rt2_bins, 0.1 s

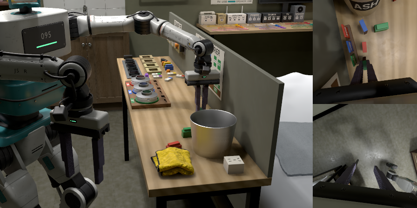R 549 -347 128, 0 0 -100, -100 -9 0, 70. L 600 345 45, 0 0 -100, -81 -59 0, 13. Base. Camera 1042 -943 606, -42 83 -36, 90 45 0

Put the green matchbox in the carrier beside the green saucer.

0 128 128 128 128 128 128 116 127 129 133 128 128 128 235 128 128 128
